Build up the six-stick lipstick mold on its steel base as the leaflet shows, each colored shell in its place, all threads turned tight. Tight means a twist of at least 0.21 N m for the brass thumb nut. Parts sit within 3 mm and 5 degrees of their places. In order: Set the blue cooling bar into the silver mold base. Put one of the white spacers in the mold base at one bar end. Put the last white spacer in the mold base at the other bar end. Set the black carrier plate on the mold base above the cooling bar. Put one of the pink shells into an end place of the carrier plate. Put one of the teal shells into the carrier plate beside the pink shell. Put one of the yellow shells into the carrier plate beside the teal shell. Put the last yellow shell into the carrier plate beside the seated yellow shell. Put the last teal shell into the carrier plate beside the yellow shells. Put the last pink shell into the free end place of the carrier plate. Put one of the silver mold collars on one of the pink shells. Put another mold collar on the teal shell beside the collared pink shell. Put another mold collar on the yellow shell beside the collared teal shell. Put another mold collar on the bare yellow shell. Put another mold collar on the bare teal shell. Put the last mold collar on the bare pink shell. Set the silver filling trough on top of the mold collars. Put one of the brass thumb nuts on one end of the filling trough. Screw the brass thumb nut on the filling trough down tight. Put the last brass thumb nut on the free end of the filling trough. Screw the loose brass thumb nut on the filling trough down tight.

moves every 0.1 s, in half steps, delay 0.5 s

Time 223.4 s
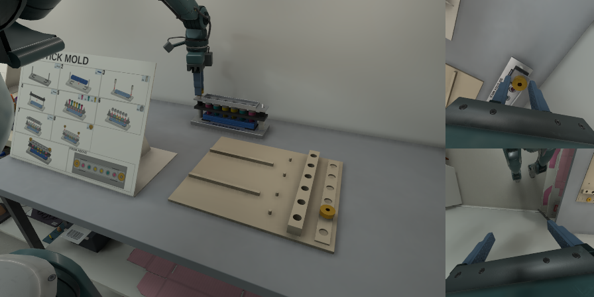C532 R511487221500600500509500600110e478450156 L479583459500600499499501600037e456489399

hold
hold
hold
L500500500500504500480
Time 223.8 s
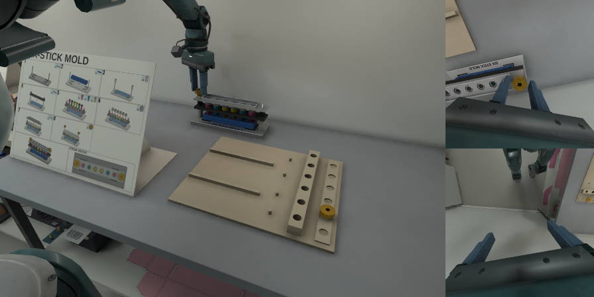C532 R511487221500600500509500600110e478450156 L479583459500600499430500572037e457489399

L500500500500510500500
L500500500500522500500
L500500500500538500500
L500500500500568500500
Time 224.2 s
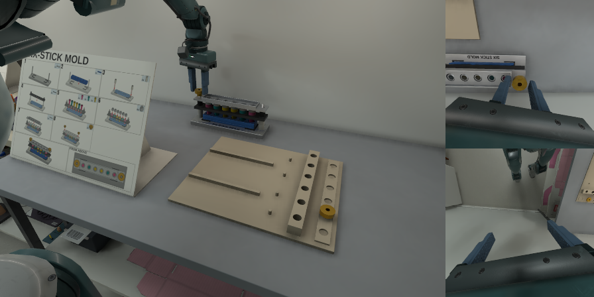C532 R511487221500600500509500600110e478450156 L479583459500600499419500559037e457488399

L500500500500596500500
L500500500500610500500
L498500501500614500500
L498500501500616500500e491504500
